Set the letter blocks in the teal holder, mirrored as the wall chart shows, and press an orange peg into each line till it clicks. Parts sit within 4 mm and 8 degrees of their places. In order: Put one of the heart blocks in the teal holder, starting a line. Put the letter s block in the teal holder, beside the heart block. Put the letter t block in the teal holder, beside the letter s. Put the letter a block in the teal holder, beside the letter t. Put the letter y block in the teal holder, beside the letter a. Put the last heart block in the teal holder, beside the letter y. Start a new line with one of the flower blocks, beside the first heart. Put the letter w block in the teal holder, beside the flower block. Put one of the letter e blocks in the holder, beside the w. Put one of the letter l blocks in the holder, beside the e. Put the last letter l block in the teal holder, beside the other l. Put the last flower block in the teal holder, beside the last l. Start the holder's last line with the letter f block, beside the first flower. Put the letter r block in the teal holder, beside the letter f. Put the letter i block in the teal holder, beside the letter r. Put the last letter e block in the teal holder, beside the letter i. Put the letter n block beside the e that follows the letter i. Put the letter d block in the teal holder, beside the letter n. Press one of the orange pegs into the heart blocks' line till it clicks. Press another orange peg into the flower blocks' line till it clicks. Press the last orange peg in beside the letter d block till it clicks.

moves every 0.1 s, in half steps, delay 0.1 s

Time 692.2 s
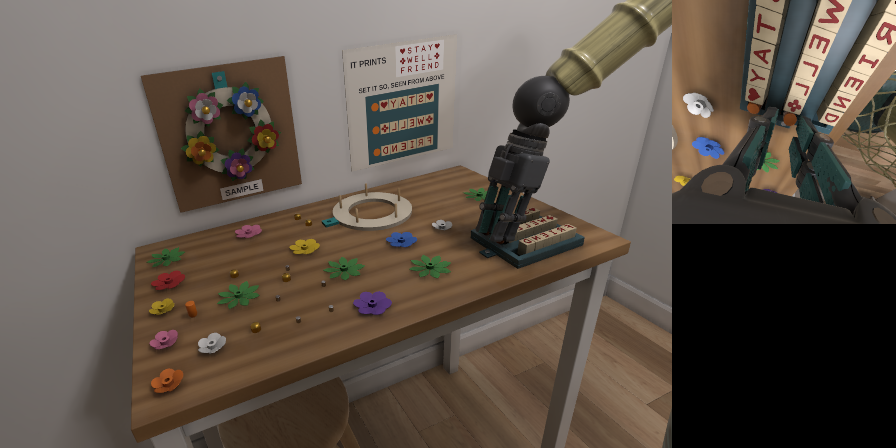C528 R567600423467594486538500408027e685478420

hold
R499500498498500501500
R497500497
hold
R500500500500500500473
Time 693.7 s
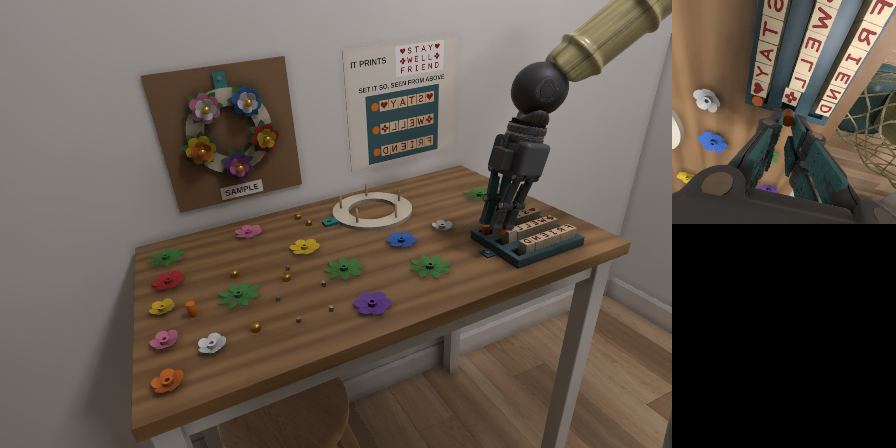C528 R566594423486599494538500408014e666460416

R494496500509500474500
R496502498507500481500
hold
R499504498
R500502500500500500500
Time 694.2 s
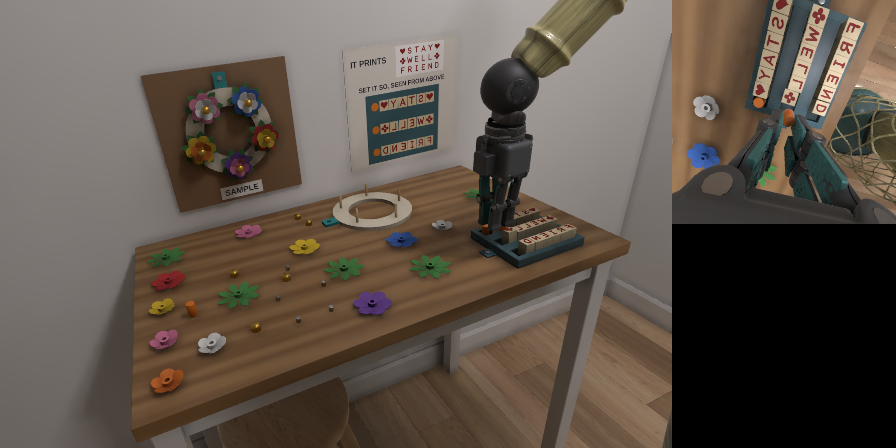C528 R565594423500600500538500408014e651452413

hold
hold
hold
R502500499
hold
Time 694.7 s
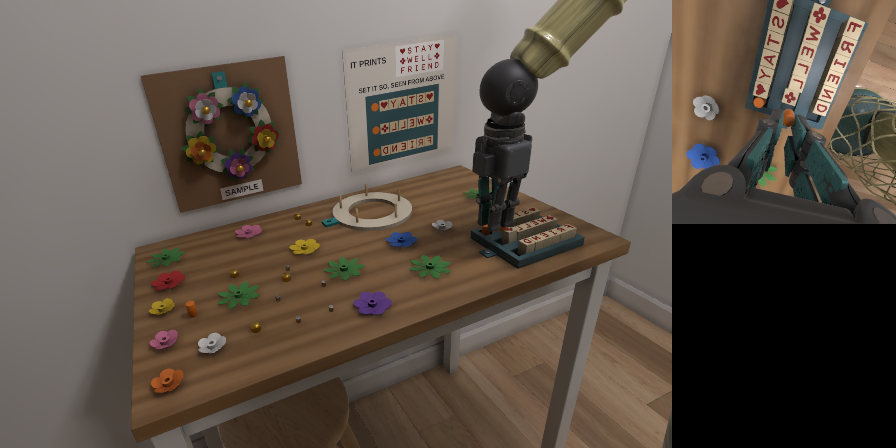C528 R565594423500600500538500408014e651452413

R501500502
R505498512501500504500
R509498524501500510500
R513498531
R512502529
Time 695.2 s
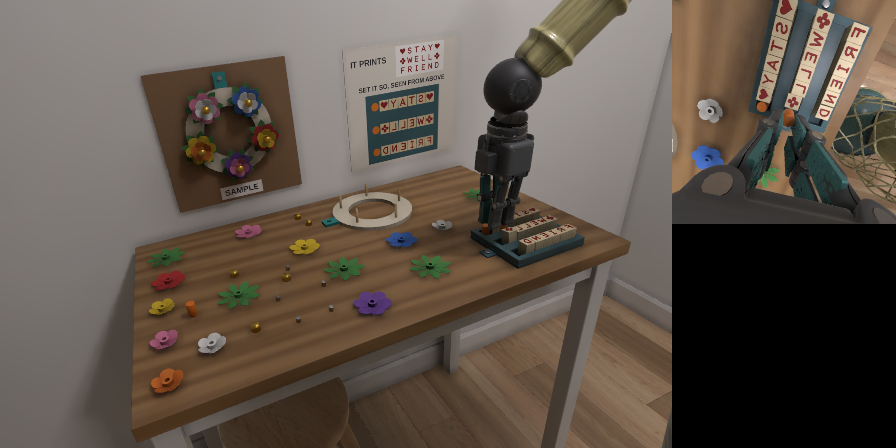C528 R567594426496600500538502408014e657454414

R505506519
R502510509
R503512503
R500514500501500502500
R500512497e500506506
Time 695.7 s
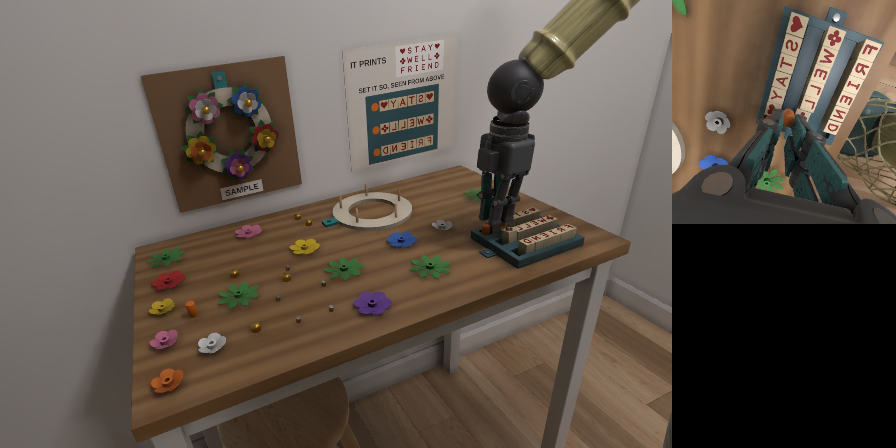C528 R569596430495600500538502408014e657456415

R500506494
R502502493
R500500494
R499498496
R500498497
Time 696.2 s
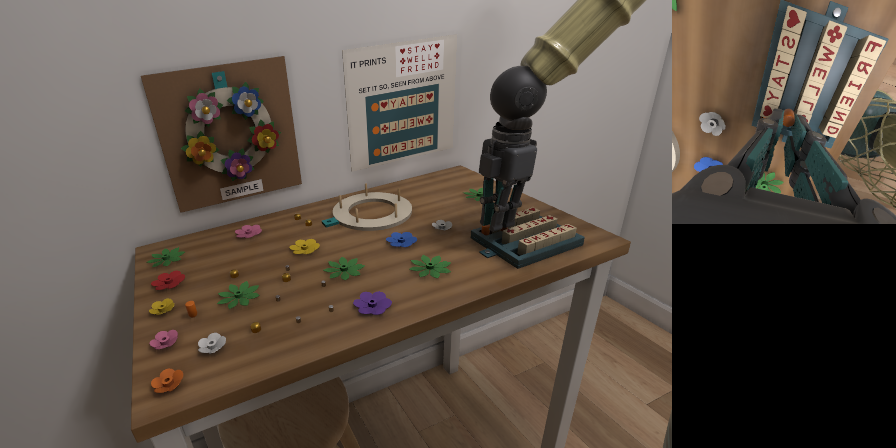C528 R569598429495600501538502408014e657456415

R500492500
R499486498
R495482494
R493484488
R490488479
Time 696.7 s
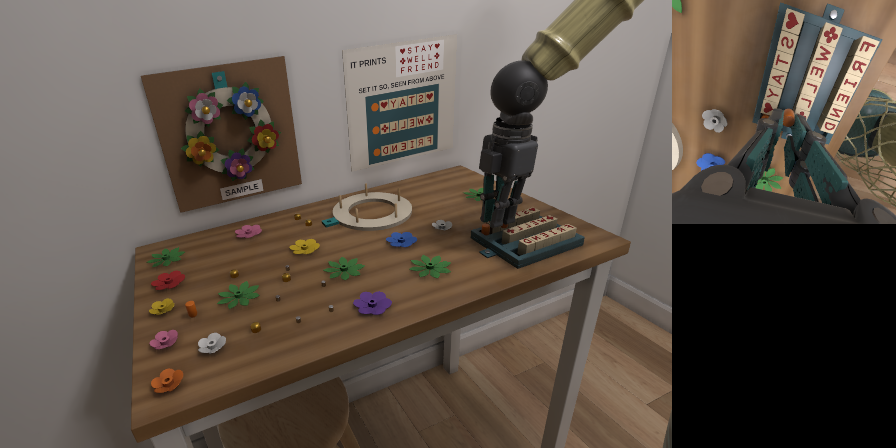C528 R568595428495600501538503408014e658455414

R488494473
R491498476
R493502485
R496502493
R499502498
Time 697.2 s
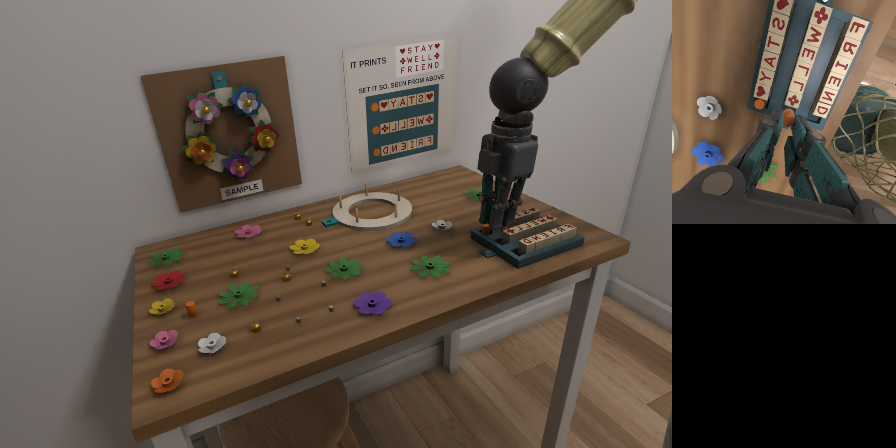C528 R566594423495600501538503408014e654452412

R499502498
hold
hold
hold
R500512500e496508508
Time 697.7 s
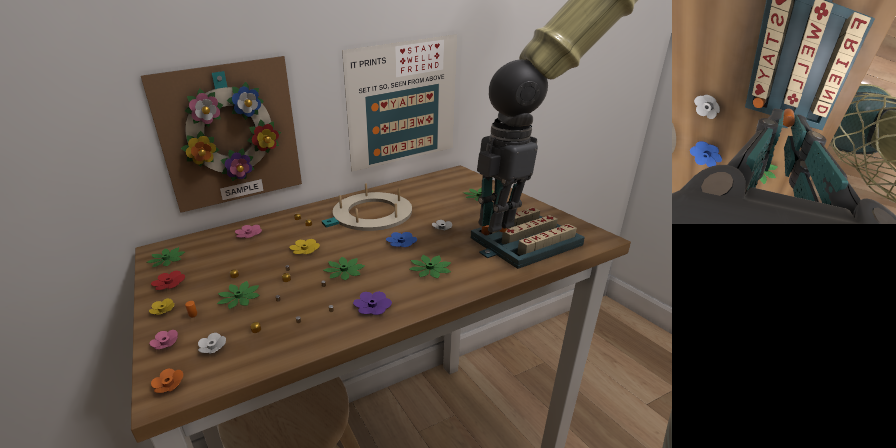C528 R566594423495600500538502408014e654452413

R500524500e487512513
R500528500e483510511
R499524498e482508510
R499520498
R500518500
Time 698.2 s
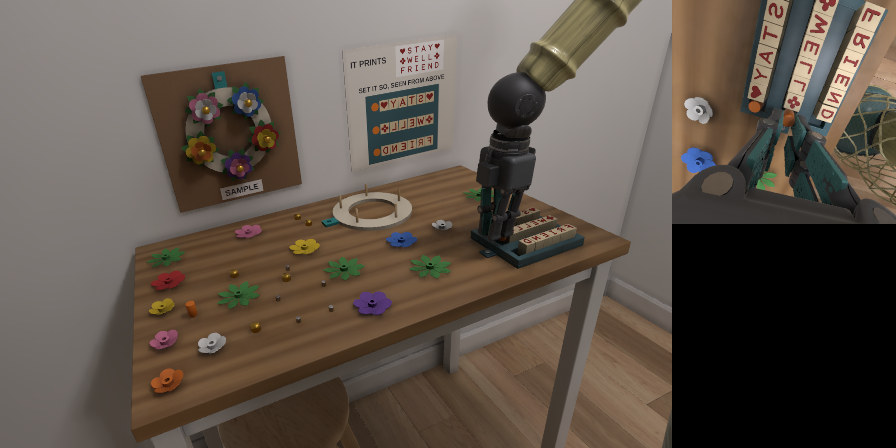C528 R566601423495600500538502408014e650455416

R500518500
R500514500
R500512500
R500514500
hold
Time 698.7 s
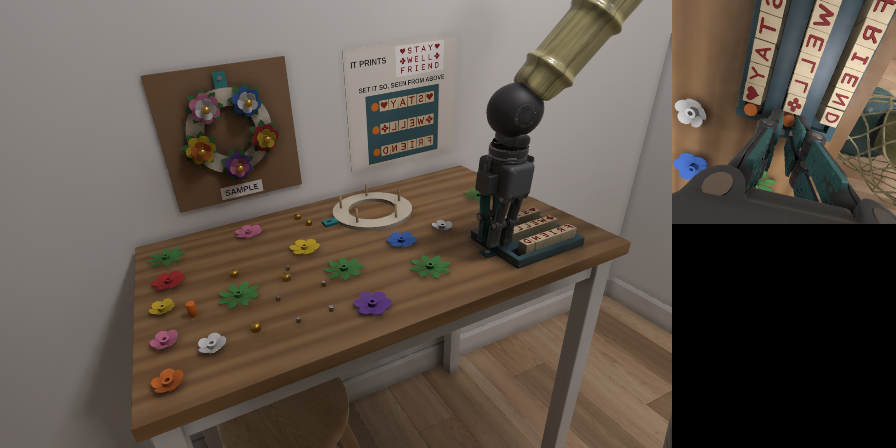C528 R566603423495600501538503408014e647455416

R500516500
hold
hold
R500506500
R500498500
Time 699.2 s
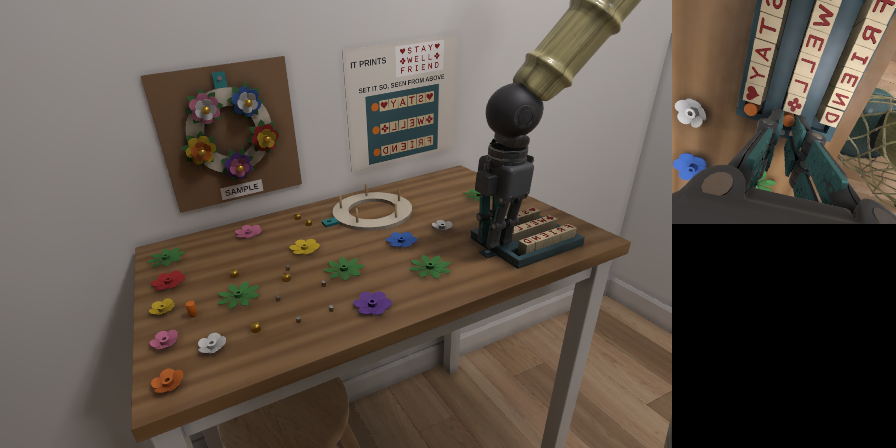C528 R566603423496600501538503408014e647455416

R500496500
hold
R500496500
hold
R500500500
hold
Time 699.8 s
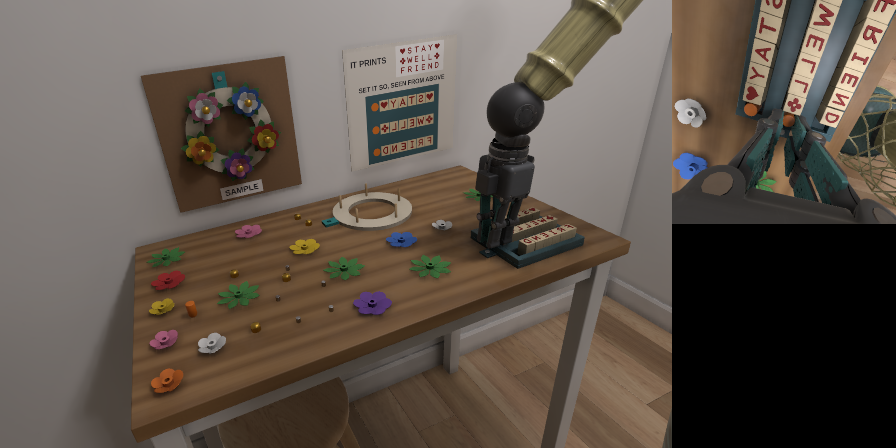C528 R566603423495600500538502408014e648455416

hold
hold
R500500500500500500513
hold
hold
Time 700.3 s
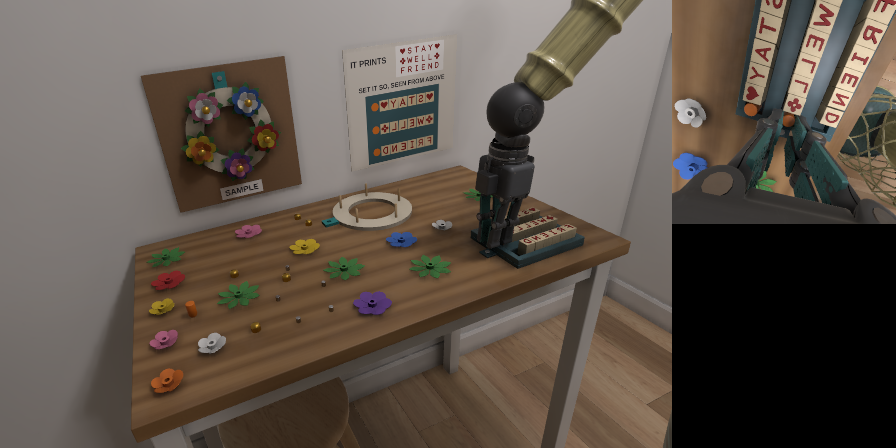C528 R566603423495600500538502408027e648455416

hold
R499498498
R499480498499500498500
R496460498496500498500
R472452495
R443456488e472490495
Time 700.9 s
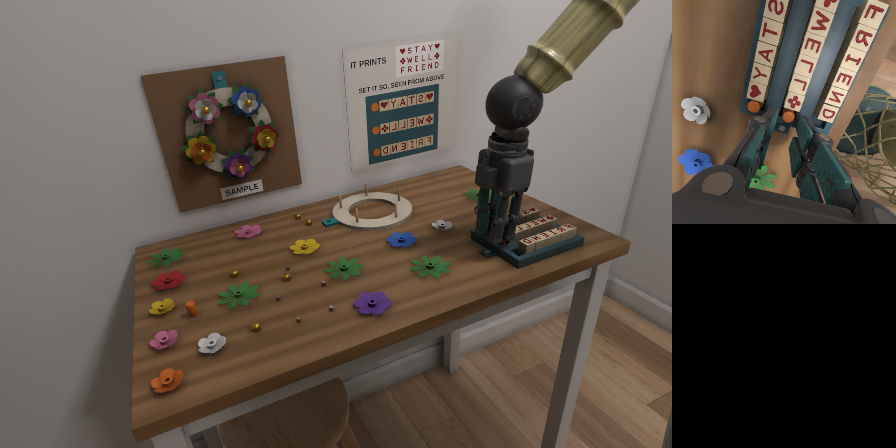C528 R564596422495600499538501408027e651454414

R411472481e432492500
R390486475e400496503
R382496474499500498500e386502504
R377500475e385508503
R379502474500500500500e388512500
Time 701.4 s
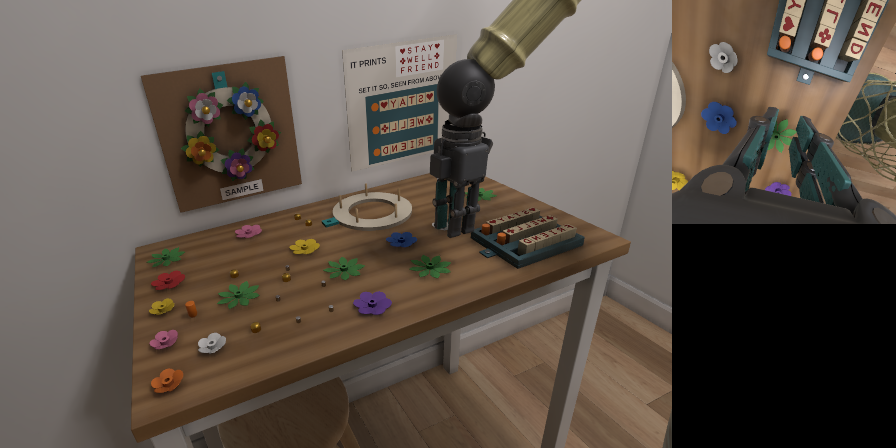C528 R538592417497600498538500408027e625453414

R380500472e392516496
R379500474501500502500e397518492
R379502474e397522490
R378502472500500500500e398526487
R376500473e401530484
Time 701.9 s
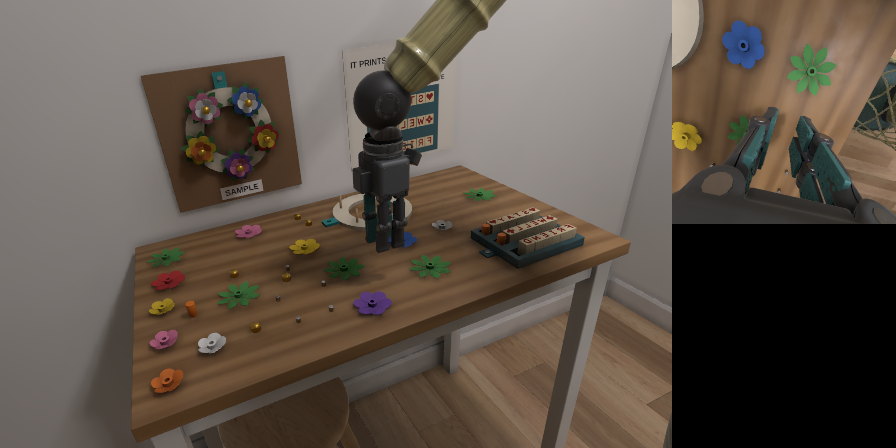C528 R506592410498600499538500408027e596458412

R379500474e404532482
R379502474501502502500e404534479
R379502474e404538476
R377502475502500499500e406542472
R377500475e409546469
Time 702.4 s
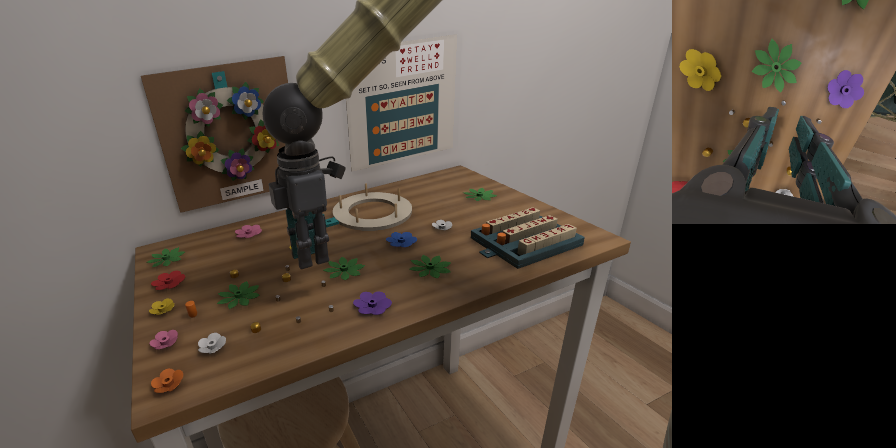C528 R473592402499600499538499407027e570468405

R377500475e411550465
R380500475e414552463
R383502476e414556460
R389504476501500502500e418558459
R400506480e427558459
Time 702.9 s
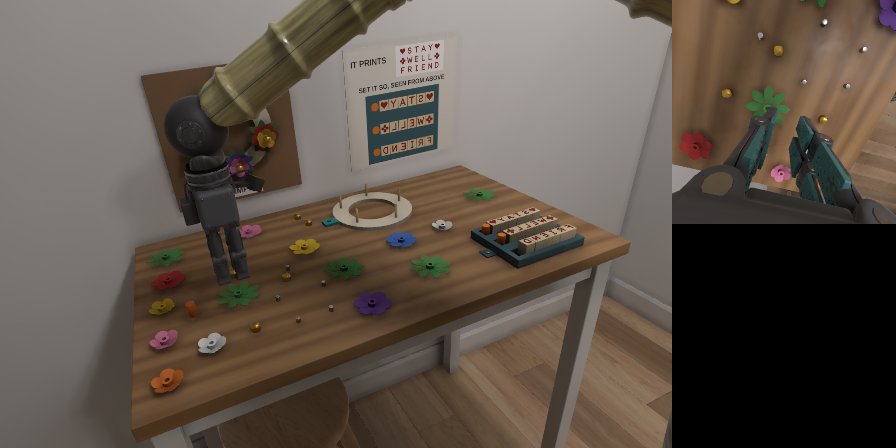C528 R441592395500600499538499407027e547483395

R419508484e438552463
R436514489503500500500e452546467
R459518495
R477518498
R493514501
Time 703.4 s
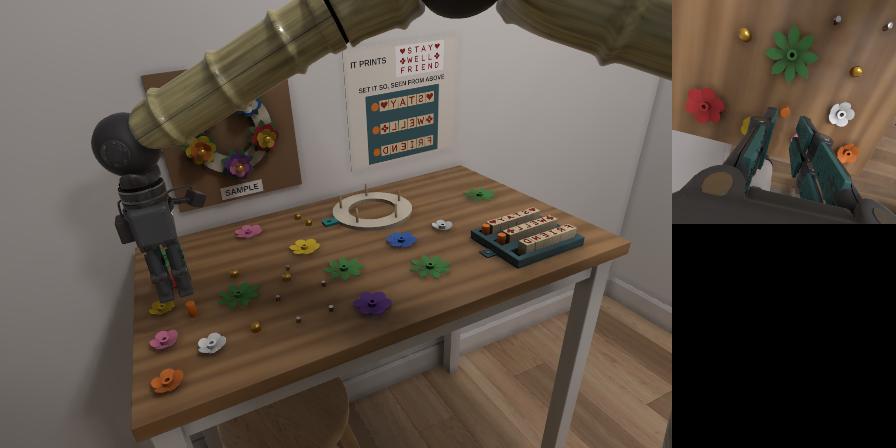C528 R423596391501600500538499407027e534495388

R498508501
R500504500
R500502500
hold
hold
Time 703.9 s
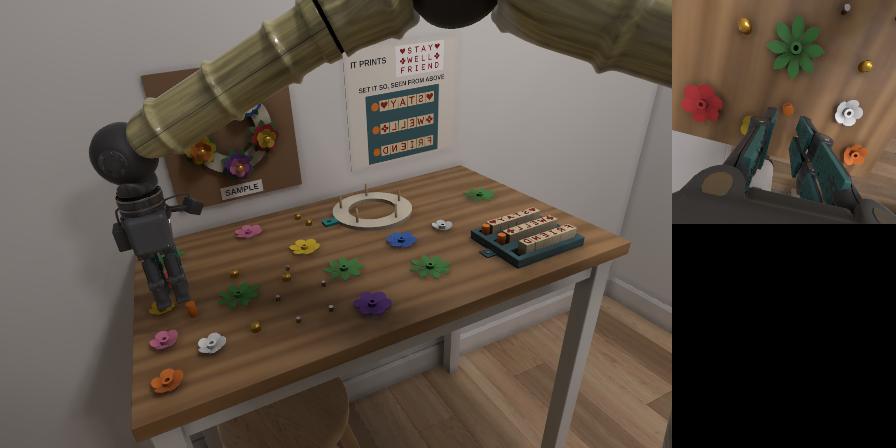C528 R422597391500600500538500407027e534495387

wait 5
R503510500
R506520500
R503526500
R500526500
R500522500
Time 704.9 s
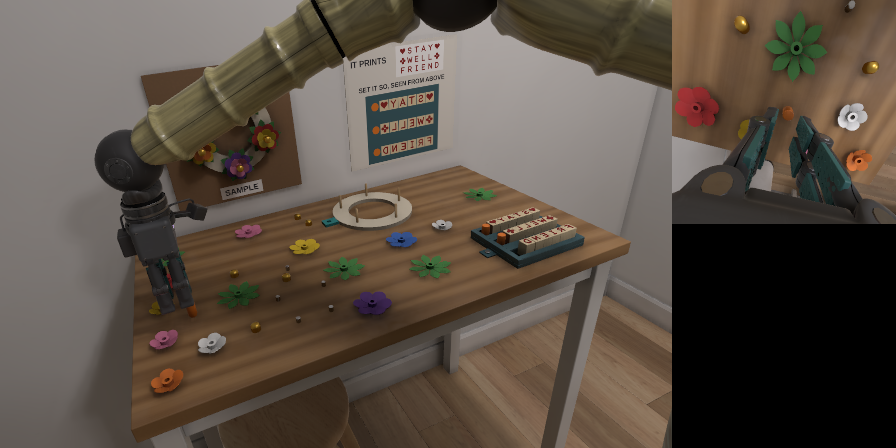C528 R423602391500600500538500407027e533498388

R501516502
hold
hold
hold
R500500497500500500473
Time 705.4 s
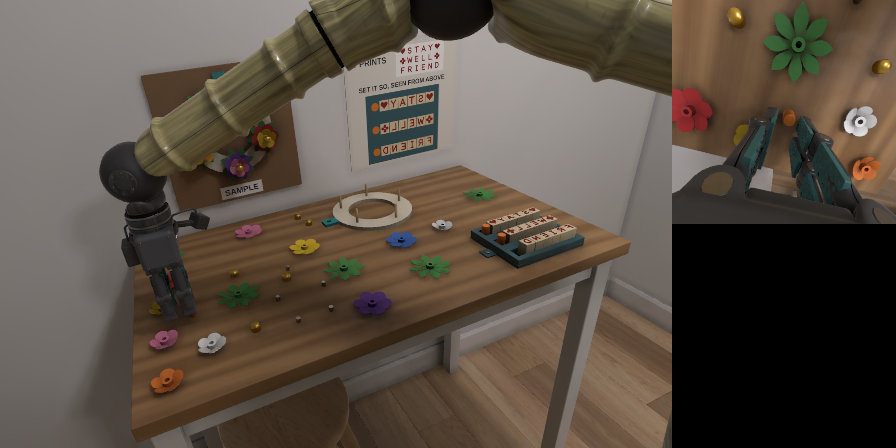C528 R423604391500600500538500407027e533499388

hold
R500500500
hold
hold
hold
R500488500
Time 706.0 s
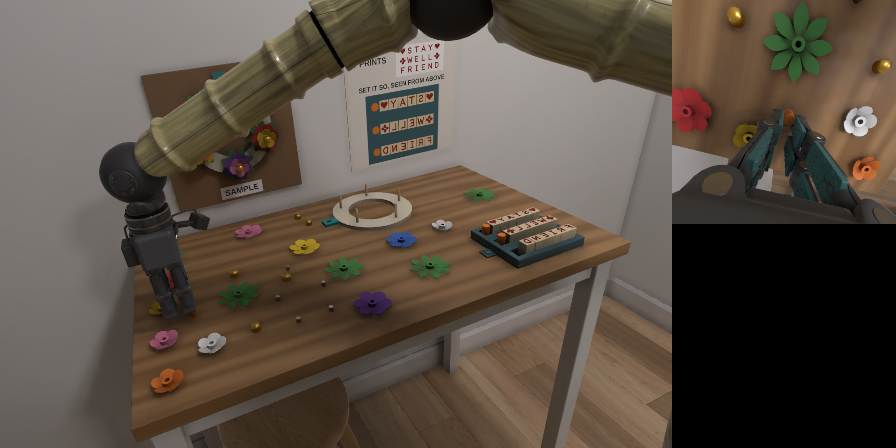C528 R423604391500600500538500407014e533499388

R500466500
R514448501
R537438503e538446518
R566446510e558434532
R598468514e576426541
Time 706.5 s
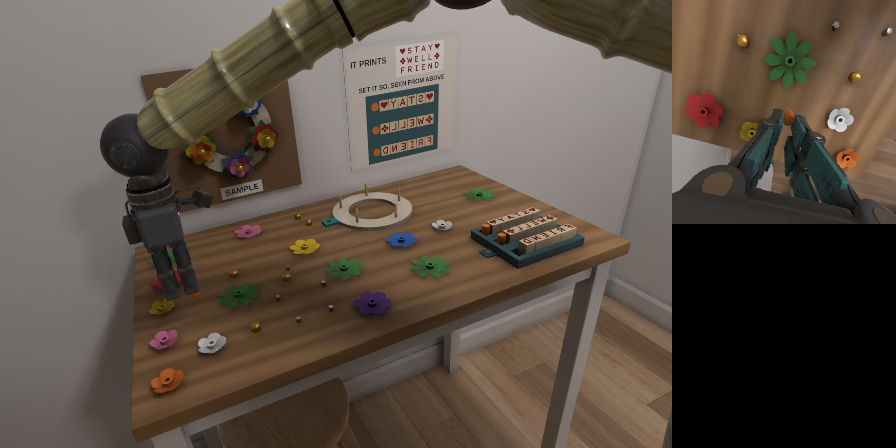C528 R430592392500600501538501407014e541487391

R618488516e587428545
R625494518e590434542
R628498518e590440539
R626500517e589444535
R626500517e590450529
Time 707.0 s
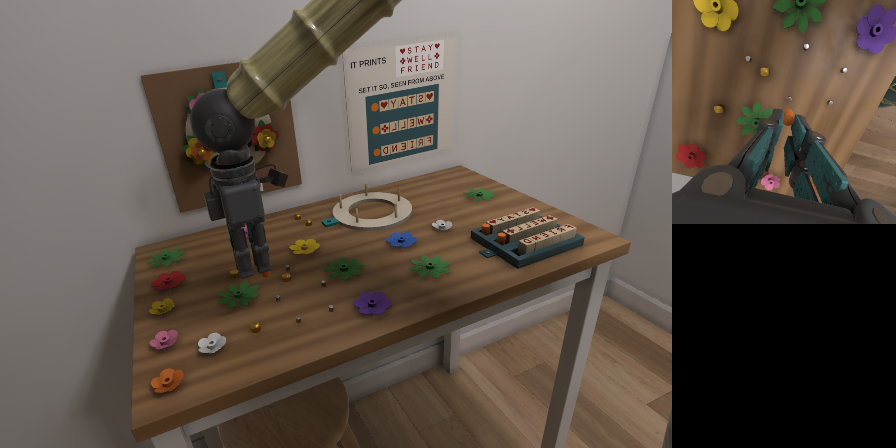C528 R463591397499600501538501407014e565468402

R626500517e591452525
R626500517e590456524
R628500518e592460522
R626500517e594464518
R625500518e595468514
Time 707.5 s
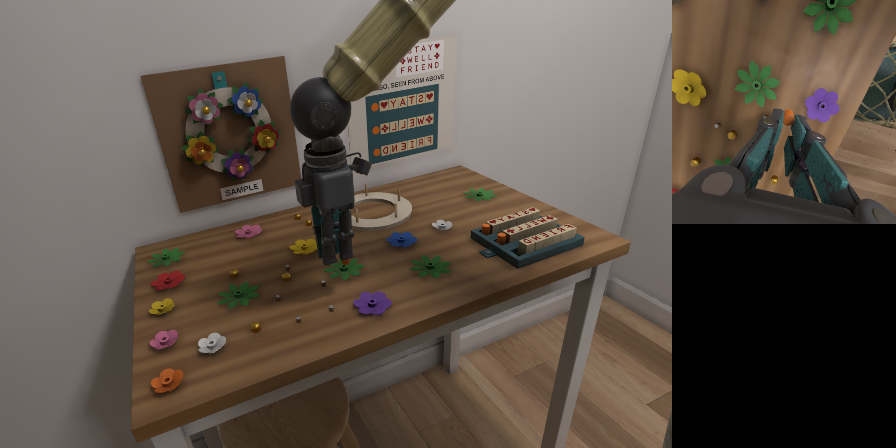C528 R500591402499600500538500407014e590456407

R625500518e596470511
R626500517e597472510
R626500517e600474507
R625500518e602480503
R625500518e605484501
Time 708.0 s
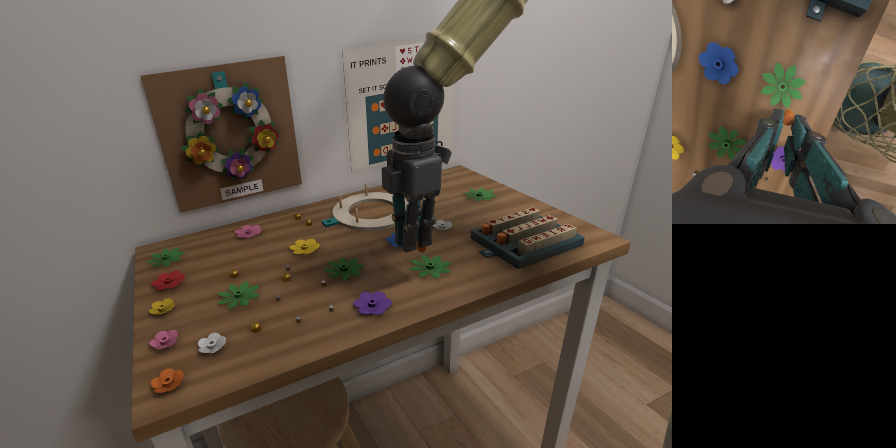C528 R534591407499600500538500407014e617449410

R625500518e608486498
R619500518e604488494
R609502515e596494493
R591502512e582496492
R573504509e565498493
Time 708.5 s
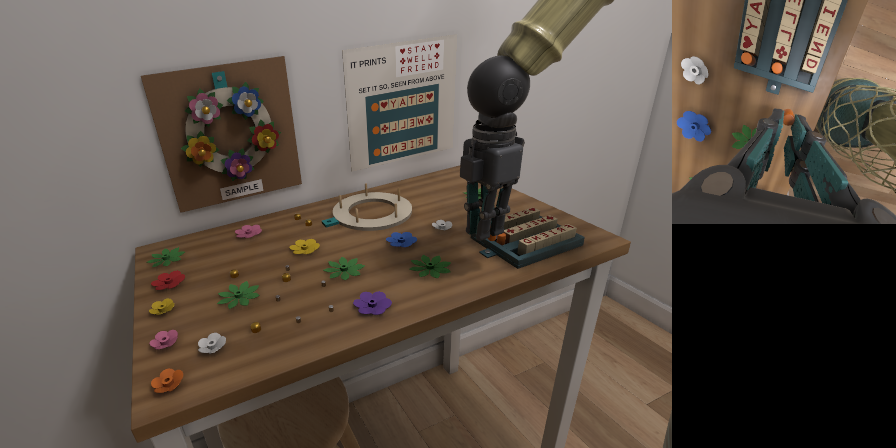C528 R562591411499600500538500407014e645447409

R555506509
R538508508
R521508503
R507508499
R500508500
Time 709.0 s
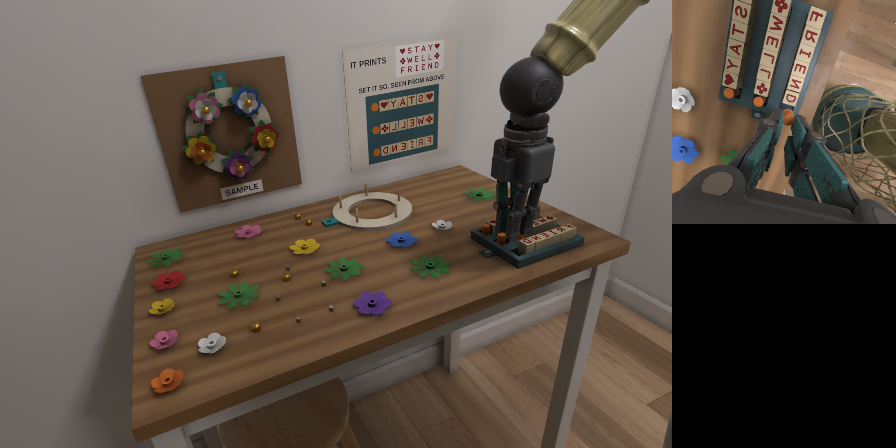C528 R570593412500600500538500407014e652447408

R498508501
hold
R500502500
R500502500
hold
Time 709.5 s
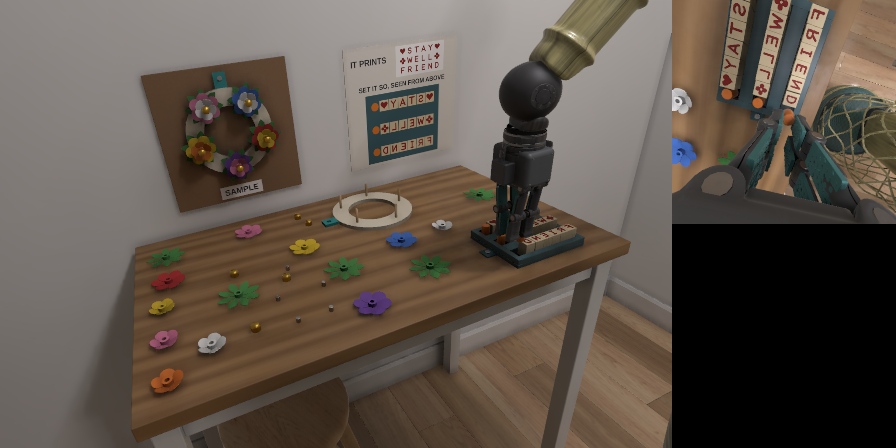C528 R570594413500600500538500407014e650448409

hold
hold
R500512500
R500524500
R500528500
R499526498
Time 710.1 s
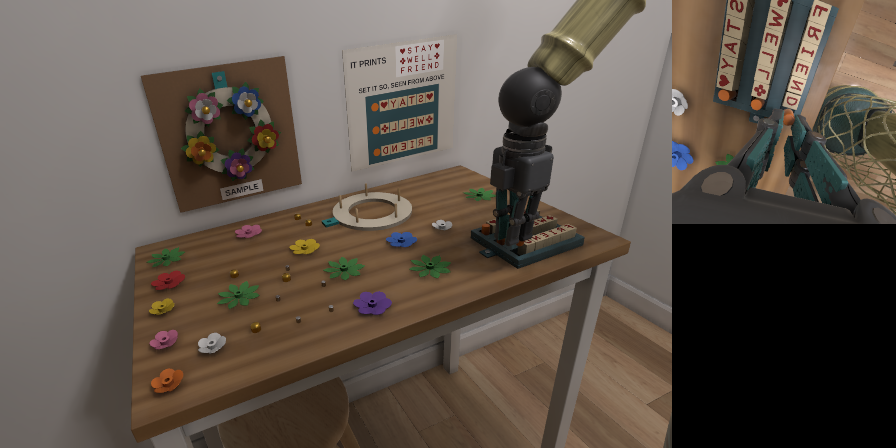C528 R570598413500600500538500407014e647449410

R499522498e486510512
R499518498
R500516500
R500514500
R500512500
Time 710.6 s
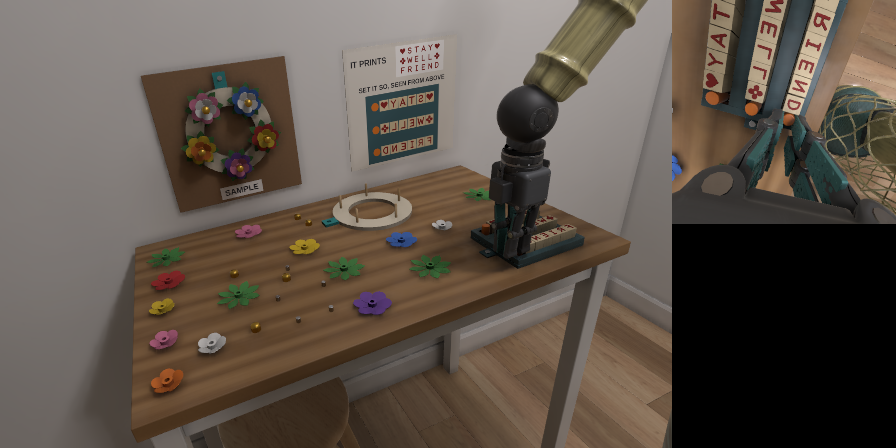C528 R570603413500600500538500407014e643450412

R500516500
hold
R500518500
hold
hold
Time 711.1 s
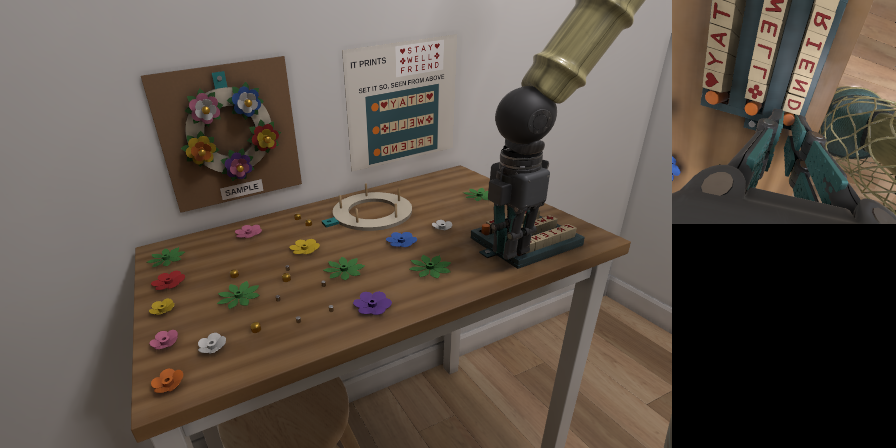C528 R569603413501600501538500407014e642450412

R501506502
R503498500
R502496499
R500496500
R500496500
